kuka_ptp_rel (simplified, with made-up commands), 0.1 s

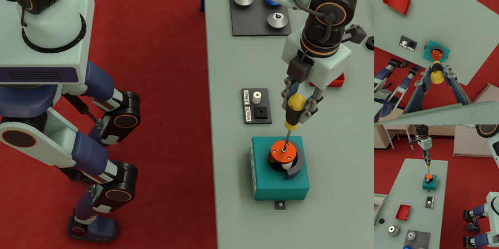R joints 41 40 24 64 -16 79 119, 557 -278 1056, -1 0 -100, 67 -75 -1, 31. Torso joints 342. Base. Camera 337 -857 1891, 1 54 -84, 100 0 1

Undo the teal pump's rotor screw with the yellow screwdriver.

PTP_REL {A1 -0.69, A2 -0.22, A3 -1.41, A4 0.06, A5 1.13, A6 -0.09, A7 5.83}
GRIP(0.0)
